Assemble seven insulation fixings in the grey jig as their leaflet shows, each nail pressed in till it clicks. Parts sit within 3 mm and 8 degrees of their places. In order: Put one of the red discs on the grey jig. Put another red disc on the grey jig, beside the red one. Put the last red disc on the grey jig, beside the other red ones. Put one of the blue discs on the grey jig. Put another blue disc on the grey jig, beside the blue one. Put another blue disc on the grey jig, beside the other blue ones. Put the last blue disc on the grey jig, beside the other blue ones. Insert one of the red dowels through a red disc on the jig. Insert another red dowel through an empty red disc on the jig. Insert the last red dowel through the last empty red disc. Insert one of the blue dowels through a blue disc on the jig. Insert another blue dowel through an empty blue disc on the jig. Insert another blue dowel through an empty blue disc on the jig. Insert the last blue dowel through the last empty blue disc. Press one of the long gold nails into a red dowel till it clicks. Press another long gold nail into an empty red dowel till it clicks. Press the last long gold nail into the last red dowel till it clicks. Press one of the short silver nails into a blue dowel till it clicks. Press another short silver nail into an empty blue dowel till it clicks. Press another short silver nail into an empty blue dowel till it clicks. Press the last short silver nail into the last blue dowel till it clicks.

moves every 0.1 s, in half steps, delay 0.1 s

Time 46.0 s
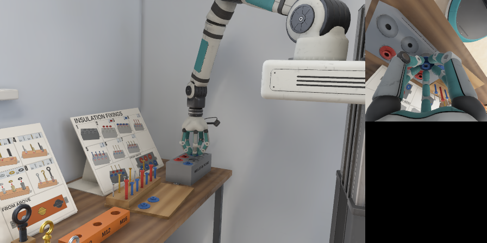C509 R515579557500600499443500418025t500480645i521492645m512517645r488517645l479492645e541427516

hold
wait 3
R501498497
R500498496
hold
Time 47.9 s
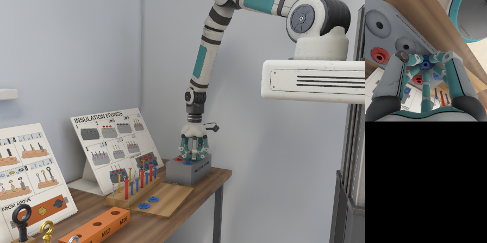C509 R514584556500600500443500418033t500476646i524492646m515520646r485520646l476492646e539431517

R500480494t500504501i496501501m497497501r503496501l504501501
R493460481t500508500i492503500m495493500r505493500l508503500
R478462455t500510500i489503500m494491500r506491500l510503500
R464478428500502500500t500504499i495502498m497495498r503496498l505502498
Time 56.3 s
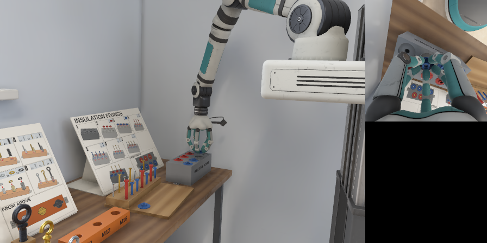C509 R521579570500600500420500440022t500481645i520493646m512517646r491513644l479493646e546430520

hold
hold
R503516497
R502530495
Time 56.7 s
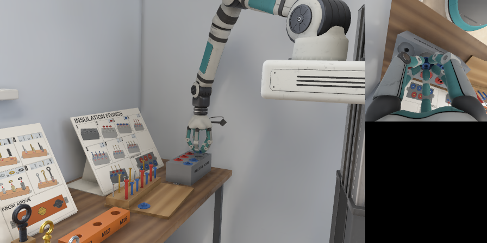C509 R520579569500600500420500440022t500481645i520493646m512517646r491513644l479493646e546431521

R500528496
R499518498m497495497
Rt500499500i498501498m498497498r499501500l504501498
R501502497t500495501i502500500m501502500r496506502l499500499
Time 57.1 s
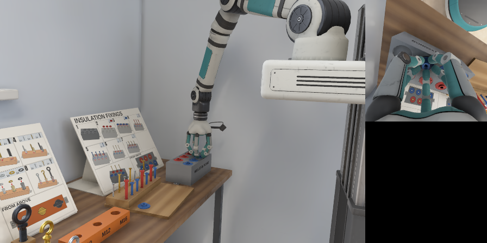C509 R520585569500600500420500440020t500482644i520493646m512517646r491513644l479493646e545435522

Rt500492502i505499501m504505501r494508503l495499500
Rt500493502i506498501r494508503
Rt500494502i507498502m505506502l494499502
R502498495t500498502i502500502m501502502r499501502l498500502
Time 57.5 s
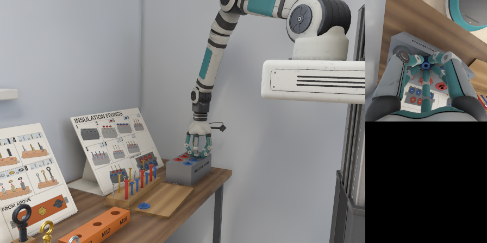C509 R520585569500600500420500440031t500476645i522492645m514519645r486519646l477492646e545435522

R498478490t500504501i496502501m497497501r503496501l504501501
R492460479t500509500i491503500m494492500r505492500l508503500
R477462451t500506500i494502500m496495500r504495500l508503500
R463480420500498500500t500505500i494502500m497495500r504495500
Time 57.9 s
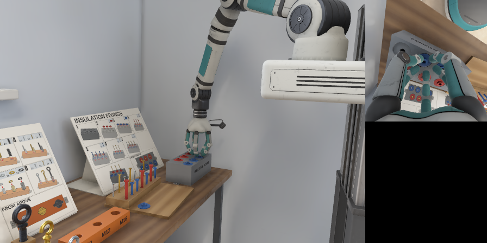C509 R519579566500600500420500440024t500480647i519494647m512517647r488516647l480493647e543428518

R453490405500494500500i497501500r502498500l503501500
R449496402500490500500t500504498i494502497m496495497r504495497l505501497
R451498401500490500500t500502499i498501499m499498499r501498499l502500499
R451498401498490501500t500502499i497501498m498497498r502497498l503501498
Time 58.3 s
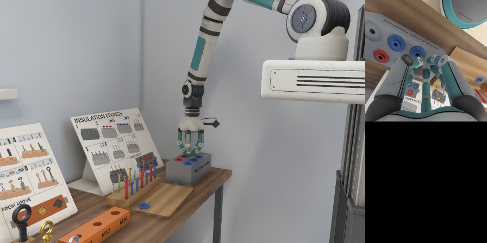C509 R508578546500600501423500436014t500484646i514495646m509512646r492512646l485495646e534423508

R452498403498490501500t500504498i494502497m496495497r504495497l506502497
R452498403498488501500i493502497r504494497l507502497
R452498403500488500500
R452498403500490500500t500500501i499500500m500499500r500499500l501500500
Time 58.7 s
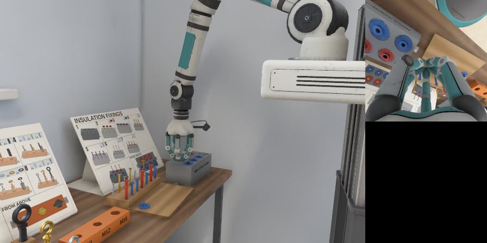C509 R498578527500600500428500431007t500487645i511496644m507509644r494509644l489496644e527421500

R451498401498490501500
R452498403498490501500t500497502i504499502m502503502r498503502l496499502
R452500403498490501500t500499501m501502502l498500502
R453500405499490503500
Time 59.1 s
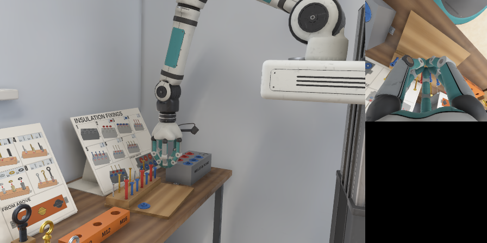C509 R486578502501600500434501424010t500486646i512496645m508511646r493510646l487495645e516419483

R455498410499492503500i501500501
R461498421
R471504441500498500500
R482508460
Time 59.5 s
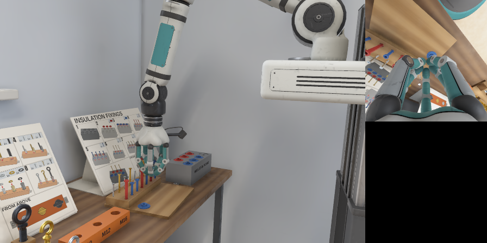C509 R476578484500600501438500422012t500486647i514495647m508512647r492511646l487495647e510420471

R493504481
R499498496498500501500
hold
hold
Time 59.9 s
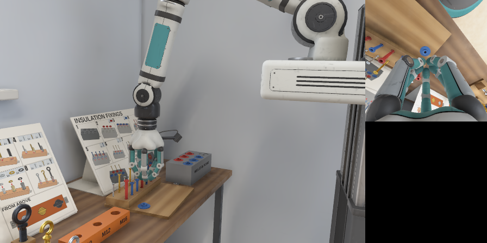C509 R474579480500600500438500421012t500486647i514495647m508512647r492511646l487495647e509421469

hold
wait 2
R503500503
R504500505
hold
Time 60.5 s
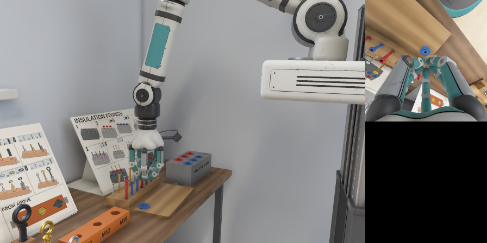C509 R474579480500600500438500421012t500486647i514495647m508512647r492511646l487495647e509421470

hold
hold
R506518498
R510542498
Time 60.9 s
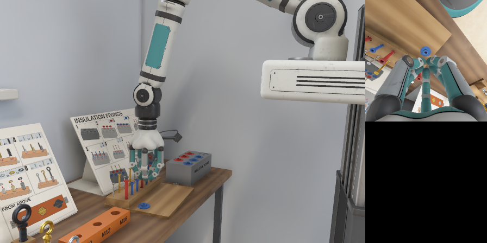C509 R475581480500600500438500421012t500486647i514495647m508512647r492511646l487495647e509422470

R512562498
R510568498
R506562498
R503548501
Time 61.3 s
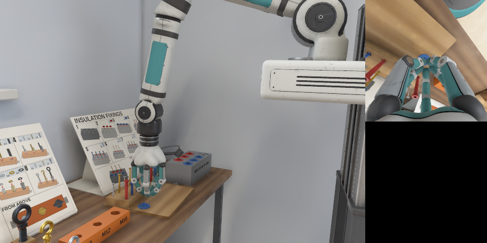C509 R476595480500600500438500421012t500486647i514495647m508512647r492511646l487495647e503434471

R503532501
R503518501
hold
hold
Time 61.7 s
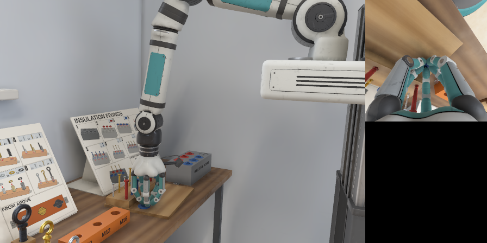C509 R476599480500600500438500421012t500486647i514495647m508512647r492511646l488496646e502438472

R509502501r499501501l498500501
R517502500
R522502500
R522502500r499501501l498499501
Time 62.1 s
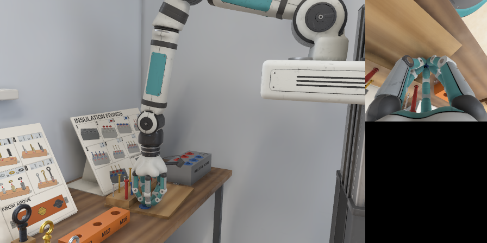C509 R478599480499600500438500421012t500486647i514495647m508512647r492511646l487496646e502438472

R515502501
R509500501t500498500i501500500m501501500r498503501l496499501
R505486502500498500500t500495500i505498500m503504500r495507501l492497501
R501468502500496500500t500492500i508497500m505507500r492511500l488496500
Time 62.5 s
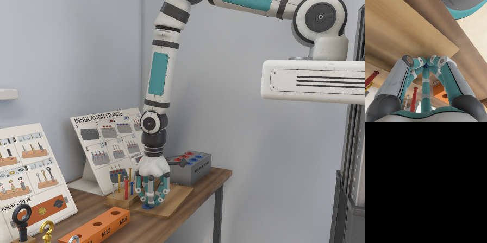C509 R480598480500600500439500421016t500484647i515495647m509512647r490513647l484495647e503437473

R495452504500492500500t500490500i511497500m507509500l489496500
R491446505500486500500t500492500i509497500l493498500
R492456507499488498500l497499500
R492468507499492498500
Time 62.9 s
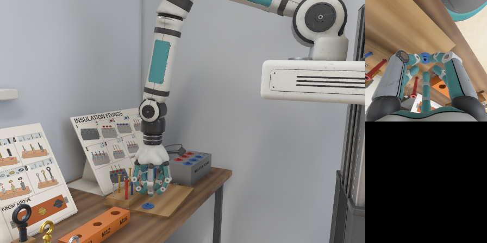C509 R478588481500600500445500416036t500474647i525492647m515521647r484522646l474492647e506428472

R497482503500496500500
Rm500501500
hold
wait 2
R499518498
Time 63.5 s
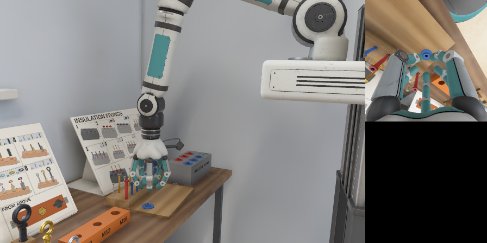C509 R477586481500600500447500415038t500473647i526491647m516522647r484522646l474492647e507426472

R497538497
R497550497
R498554501
R501546502
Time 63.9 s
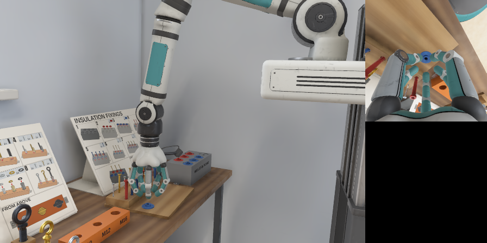C509 R476595480500600500447500415038t500473647i526491647m516522647r484522646l474492647e503436472

R503534501
R502520499
R502512499
Rt500502500i499501500m499499500r501499500l501500500
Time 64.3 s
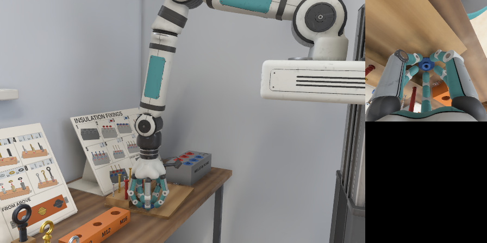C509 R476602480500600500447500415037t500473646i526491646m516521646r484522646l475492646e502441473

R503508501t500504500i496502500m498497500r503497500l504501500
hold
Rt500504500i496501500m498497500r503497500l504501500
Rt500502499i497501499m498497499r502497499l503501499
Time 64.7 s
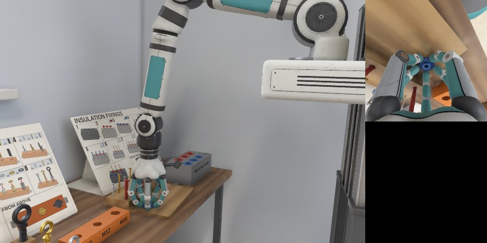C509 R476602481500600500447500415032t500476646i523493646m514519646r486520646l477492646e502441473

Rt500505498i493502497m496494497r504494497l507502497
R504506499t500505498i493502497m495494497r504494497
R504490500
R504468500
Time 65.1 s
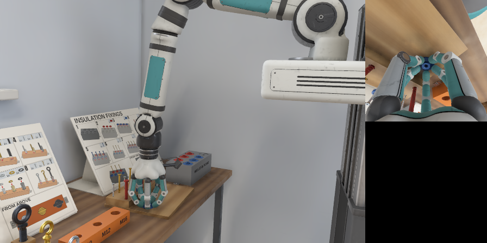C509 R476601480500600500447500415025t500480645i521493645m512517645r488517645l479493646e502440472

R504438500m497496498
R503416503
R510406515
R519412533
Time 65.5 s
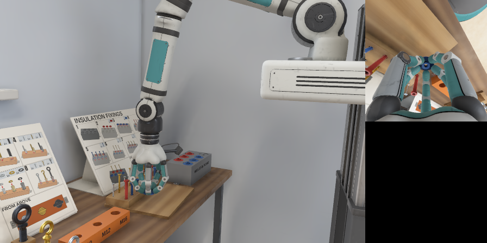C509 R477585482500600500447500415025t500480645i521493646m512516645r488517645l479492646e508425472

R533442563
R544474586
R549492599
R551498598
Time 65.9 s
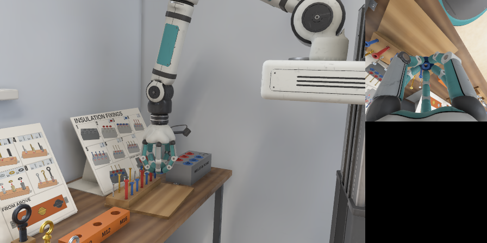C509 R485577499500600500447500415025t500480645i521493646m512516645r488517645l479492646e516418483

R550500597
R550498597
R551498598
R551500598
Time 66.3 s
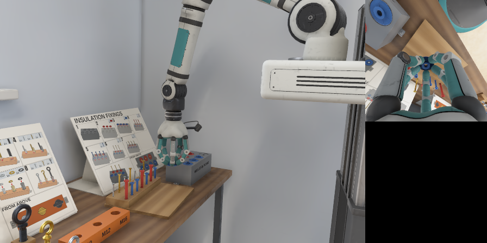C509 R496577520500600500447500415025t500480645i521493646m512516645r488517645l479492646e525419496

R550500597
R549498595
R550498597
R550498597
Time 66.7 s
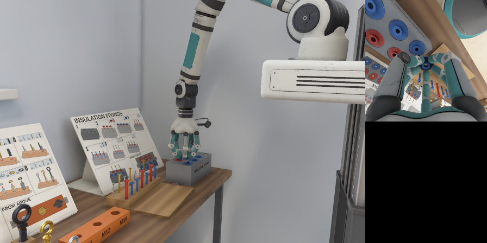C509 R505577539500600500447499415025t500480645i521493646m512516645r488517645l479492646e532421505

R549498595
R547498595
R550500597
R549500595
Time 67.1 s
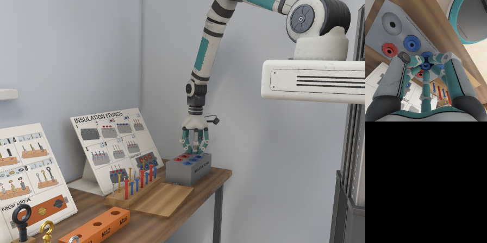C509 R516577560500600500447499415025t500480645i521493646m512516645r488517645l479492646e541425515

R544498588
R540498577
R530504555
R520510535
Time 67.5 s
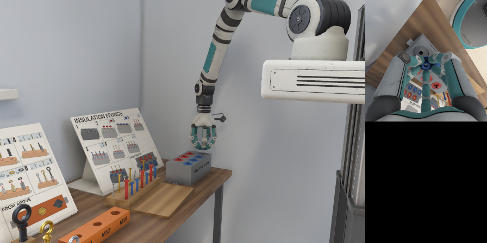C509 R526578580500600499447499415025t500480645i521493646m512516645r488517645l479492646e550434524

R510506515
hold
hold
hold
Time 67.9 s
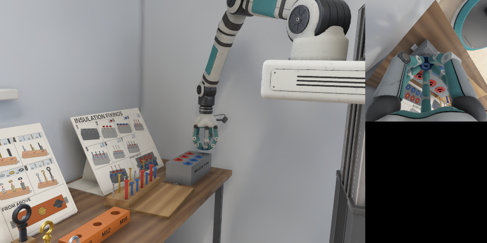C509 R527579582500600500447500415025t500480645i521493646m512516645r488517645l479492646e551435525

hold
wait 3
R499498496
hold
R500498496
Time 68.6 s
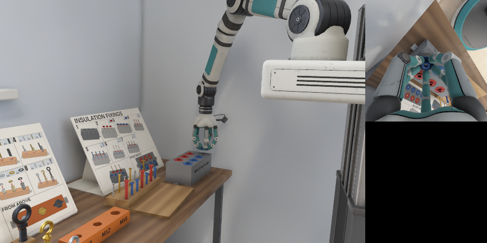C509 R526579582500600500447500415025t500480645i521493646m512516645r488517645l479492646e551435525

hold
hold
R499514498
R499528496
R500528496
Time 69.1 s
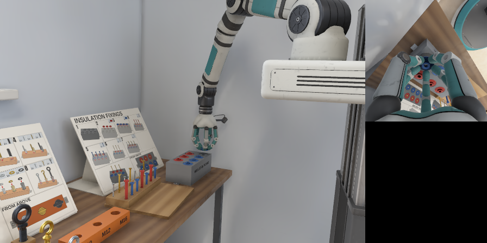C509 R526581582500600500447500415025t500480645i521493646m512516645r488517645l479492646e550438525

R500516496
R501506497t500500499i497501499m499499499r501498499l503502499
Rt500496501i501500500m501502501r499502501l498500500
Rt500494501i504499501m503505501r497504501l495499501
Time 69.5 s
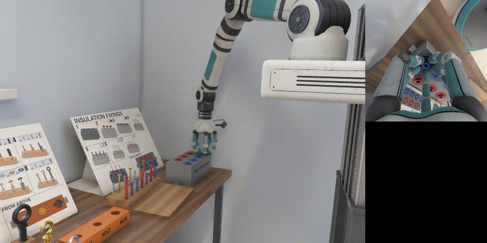C509 R526585582500600500447500415025t500480645i521493646m512516645r488517645l479493646e550440526

Rt500494502i505499501m504506502r496505502
Rt500495501i506499501r496506501l495499501
R501496497t500499501i501500501m500501501r499501501l499500501
R497480493
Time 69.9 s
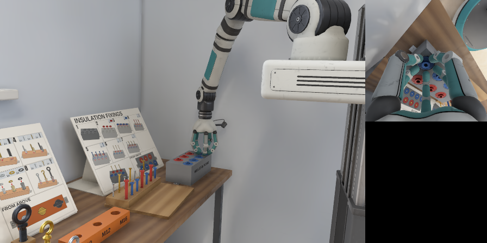C509 R526584582500600500447500415035t500474646i525492646m515520646r485521646l475492646e550439526

R490460485t500504499i494502498m497495498r504495498l506502498
R469456465t500506498i492502497m495493497r505493497l508503497
R451468444t500501500i499500500m500499500r500499500l501500500
R439478429500502500500t500498501i502499501r499502501
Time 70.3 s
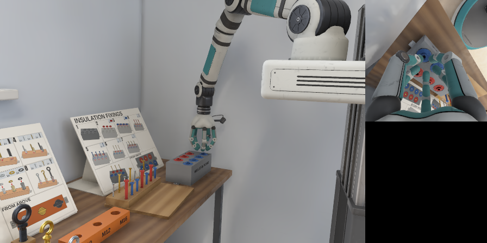C509 R521578576500600500447500415025t500479645i519494645m512516645r488517645l481494645e546431521

R435484424500504500500t500501500i499501500m499499500r501499500l502501500
R433486425498506501500t500500501i501500501m500501501r500501501l499500501
R433486425498506501500t500501500i499500500m499500500r500499500l501500500
R433484425500504500500t500503499i495501498m497496498r503496498l504501498
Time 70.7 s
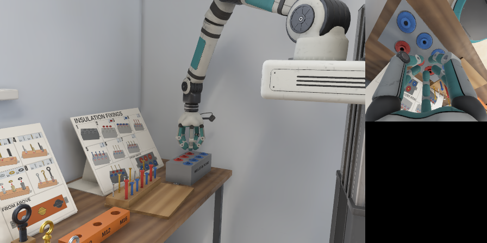C509 R507574561500600500444500417026t500478646i520494646m512517646r487517646l480494646e537426513

R433484425500504500500t500501500i501500500m501500500r500501500l499500500
R435486424498504501500t500503499i497501499m498497499r502497499l504501499
R435486424498506501500t500503498i496501498m497496498r502496498l505502498
R433486425t500499500i502499501m501501501r499501501l499500501
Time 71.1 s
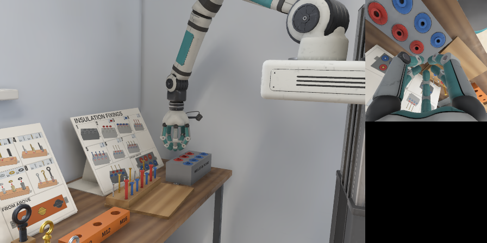C509 R492571544500600500441500419023t500480646i519494645m511515645r489516645l482494645e528422503

R435486426500504500500t500498502i503499502m502503502l496499502
R442488432t500497502
R447488441499502503500l497499501
R459490456499502503500
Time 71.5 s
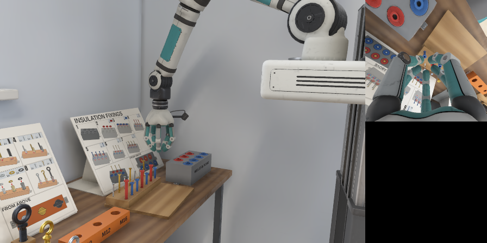C509 R478569529501600500439501421025t500479647i520493646m512517646r488517646l480494646e521421494

R473492470
R488496485
hold
hold
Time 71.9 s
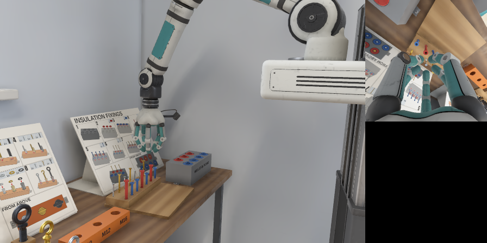C509 R472568523500600500438500421026t500479646i520493647m512517647r488517646l479493646e520421491

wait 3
R503498501
hold
R503498501
hold
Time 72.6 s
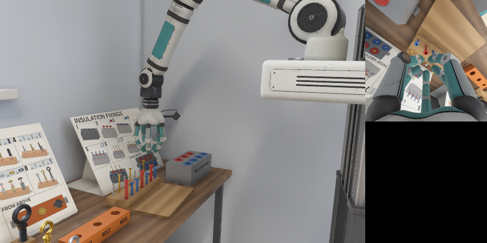C509 R472568523500600500438500421026t500479646i520493647m512517647r488517646l479493646e520421491

hold
R507524502
R510548505
R510560503
R507554502
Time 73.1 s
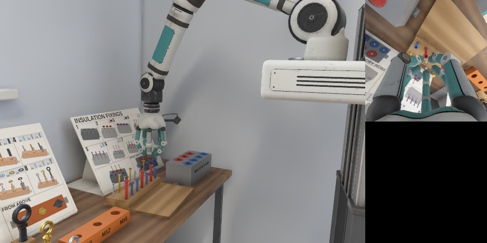C509 R473575524500600500438500421026t500479646i520493647m512517647r488517646l479493646e517427494

R504540500
R503522501
R502508499
R502502499
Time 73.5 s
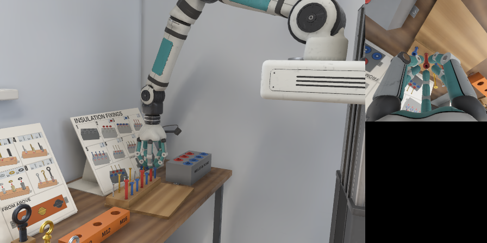C509 R474583524500600500438500421026t500479646i520493647m512517647r488517646l479493646e516432495

hold
Rt500503500i497501500m498497500r501498501l503501500
Rt500507500i493502500m497496500r503496501l506502500
Rt500510500i490503500m497496500r505493500l509503500
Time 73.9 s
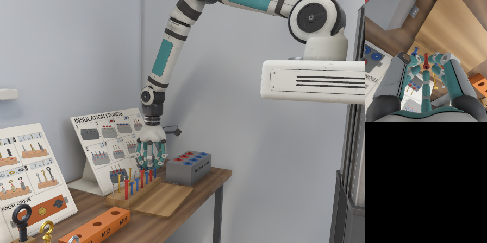C509 R474583524500600500438500421024t500480647i520494647m512516647r488517647l480494647e516432495

Rt500505500i495502500m497495500r503496500l505502500
Rt500504500i495502500m497496500r504495500l505502500
Rt500501499i498501499m499498499r502498499l502500499
Rt500505497i493502496m497496496r504494496l506502496
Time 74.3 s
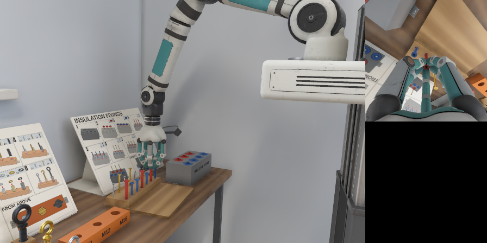C509 R474583524500600500438500421014t500486647i514495647m509512647r491513647l486496647e516432495

Rt500508496i488504493m494492494r507491493l510503494
Rt500509495i487504492m493490493r508489492l512504493
Rm493491494l511504494
R502492499r507490493
